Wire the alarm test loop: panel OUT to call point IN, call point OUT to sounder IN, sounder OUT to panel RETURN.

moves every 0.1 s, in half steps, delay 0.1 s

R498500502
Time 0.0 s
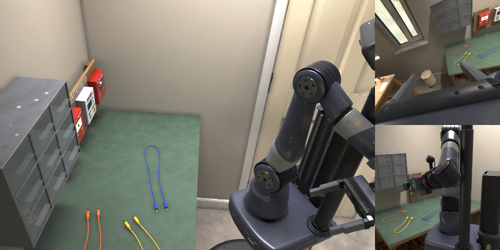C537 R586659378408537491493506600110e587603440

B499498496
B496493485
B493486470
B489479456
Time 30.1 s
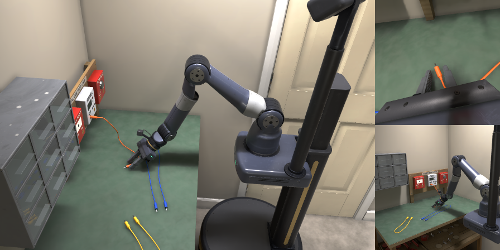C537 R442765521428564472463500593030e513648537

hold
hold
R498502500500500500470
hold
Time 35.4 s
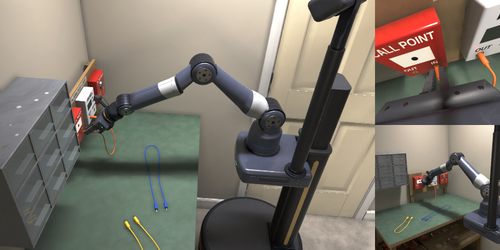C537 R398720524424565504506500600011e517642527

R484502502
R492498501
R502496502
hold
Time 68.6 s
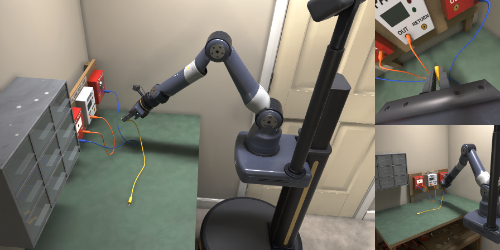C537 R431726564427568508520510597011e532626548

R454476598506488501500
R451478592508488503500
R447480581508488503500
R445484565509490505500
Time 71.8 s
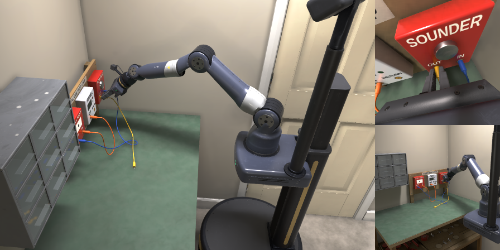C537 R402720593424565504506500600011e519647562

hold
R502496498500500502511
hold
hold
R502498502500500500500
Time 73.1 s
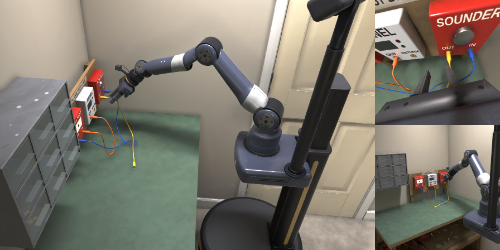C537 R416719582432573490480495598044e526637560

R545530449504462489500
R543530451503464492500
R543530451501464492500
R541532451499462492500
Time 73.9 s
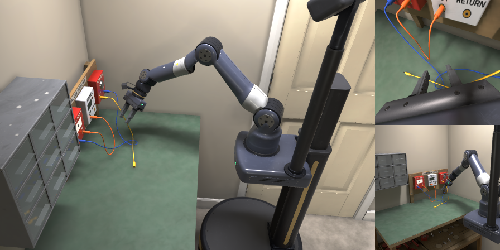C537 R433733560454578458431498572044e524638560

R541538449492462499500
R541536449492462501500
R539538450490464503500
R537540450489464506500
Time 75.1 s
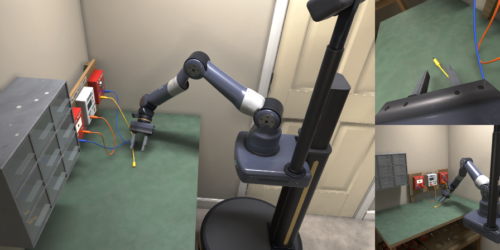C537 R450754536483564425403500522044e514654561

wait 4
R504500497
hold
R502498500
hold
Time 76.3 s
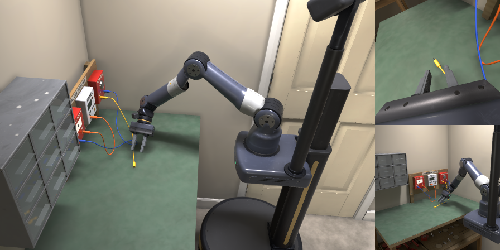C537 R449756533483564425403500522034e513654559

R491532455
R494534460
R495530468
R497524478
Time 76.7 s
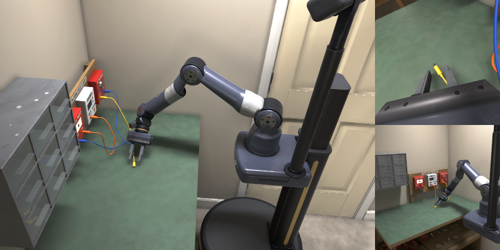C537 R448763524484565426402500521034e510659554

R498518486
R501510494
R502502498
R502500498500500500466
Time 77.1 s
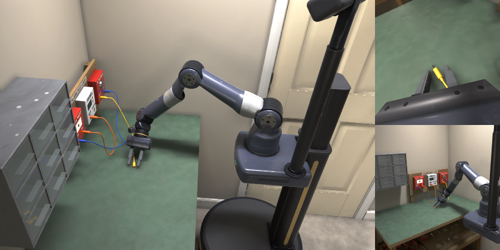C537 R447765522484565426402500522034e509661553

hold
R500500500
hold
hold
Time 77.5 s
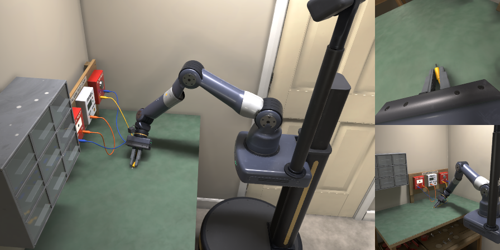C537 R447765522484565426402501521011e509661553

hold
hold
R501484504502504500500
R499464510504508499500
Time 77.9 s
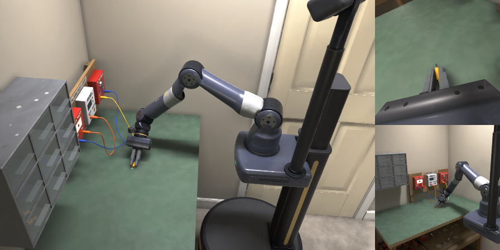C537 R447764522483566426403501523011e509660553

R497448521506516497500
R493444531509524493500
R489446536511530490500
R489450534511532490500
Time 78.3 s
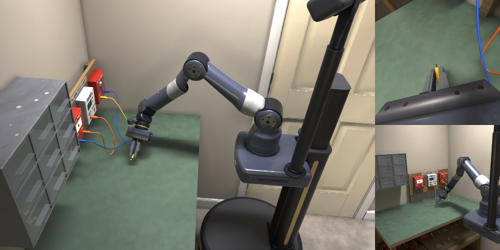C537 R445753528475571434408503539011e515648553

R489456534509534491500
R487458536509536491500
R485462537507536493500
R483462537505536495500
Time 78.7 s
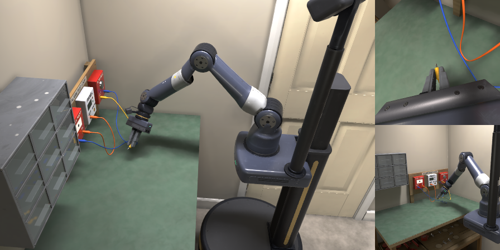C537 R442745536464577447421506562011e521639552

R483464537505536495500
R483466535505536495500
R481466535504536497500
R479466535502536500500
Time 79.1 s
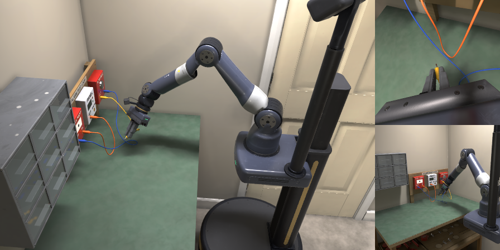C537 R439738543456580459438506578011e525634551

R477466538500536502500
R477468536499536504500
R473468536499536504500
R471468537497536507500
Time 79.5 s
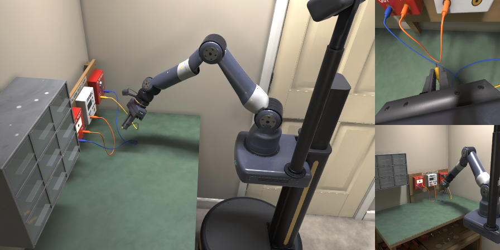C537 R432731552444579474465506593011e528630550

R467468537495536509500
R463468538496536511500
R455470537496534511500
R445470536494534513500
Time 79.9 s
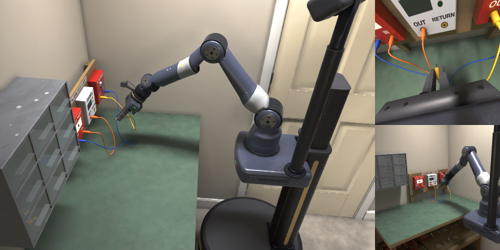C537 R424724560434574488490508599011e528630550

R440474531494528515500
R441480523496520517500
R447486514498512514500
R461492508499504508500
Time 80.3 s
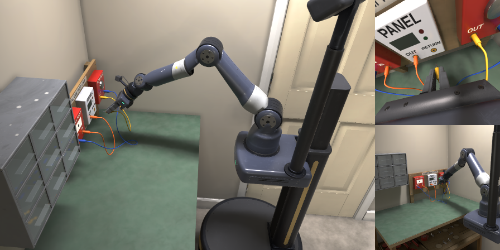C537 R411721565425566497505511599011e524635550

R478494503
R492496501500500502500
hold
hold
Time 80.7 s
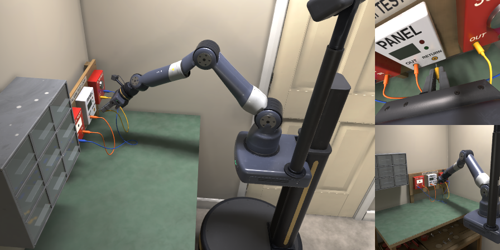C537 R407720566424565497505511599011e522637550

hold
R494498501
R484496502
R484498502
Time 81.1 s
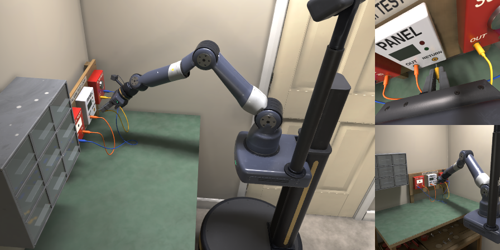C537 R406720566424565497505511599011e521638551

R488496502
R490496499
R492498499
R490498501
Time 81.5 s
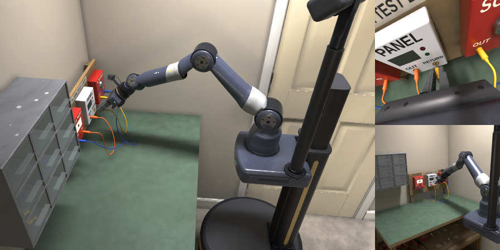C537 R403720566424565497505510599011e520640551

R488498502
R484498502
R482500503
R480502503
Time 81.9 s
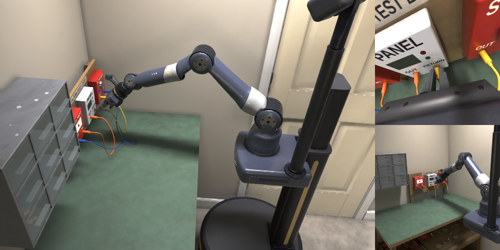C537 R400720566424565497505511599011e518643551

R478502503
R482502503
R484502502
R494500503
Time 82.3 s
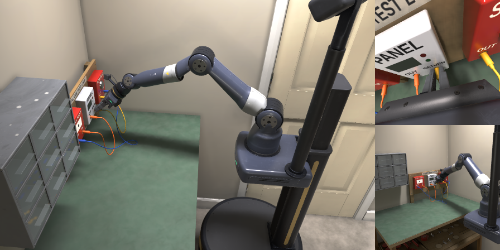C537 R399720566425566497505511599011e517644551

R502498502
R504496501
hold
hold
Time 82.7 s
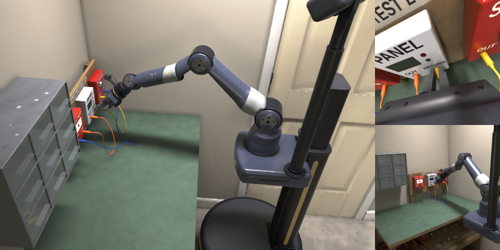C537 R399720566424565497505511599011e518643551

R502496502500500502511
hold
R502498502500500500500
hold
R508490499500500500512
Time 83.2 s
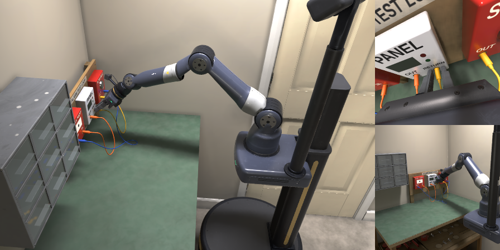C537 R399720566424565497505511599022e518643551

R520474499
R540458500500500500516
R563452501
R575454499500500500516
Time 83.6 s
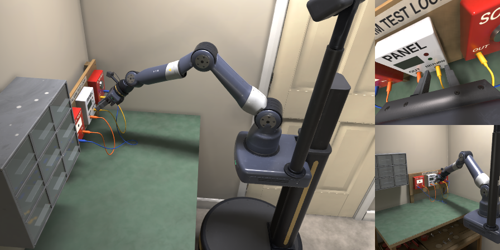C537 R405714566424565497505511599046e525634550

R581464498
R570476498500500500505
R552486498
R532494499
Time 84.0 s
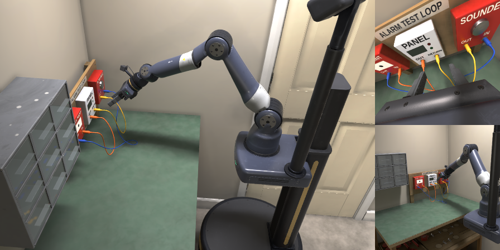C537 R421707566424565497505510599060e536623549

R514498500
hold
hold
hold
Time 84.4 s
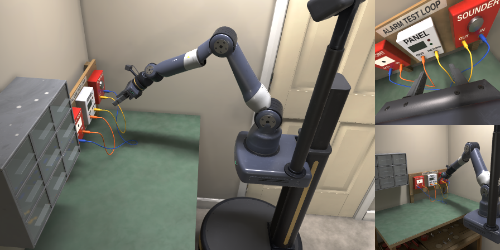C537 R423707565424565497505511599060e537622549

hold
hold
hold
hold
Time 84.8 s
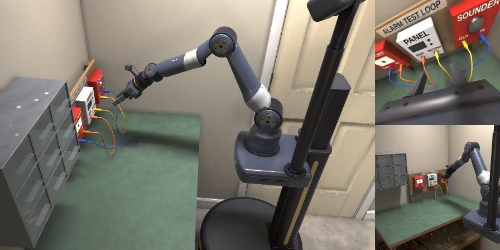C537 R423707565424565497505511599060e537622549

hold
hold
hold
hold
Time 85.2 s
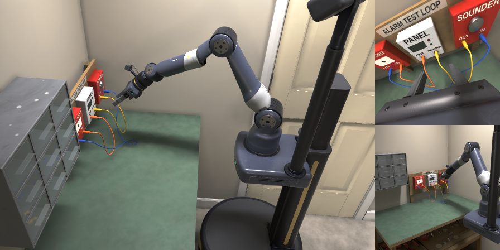C537 R423707565424565497505511599060e537622549

done
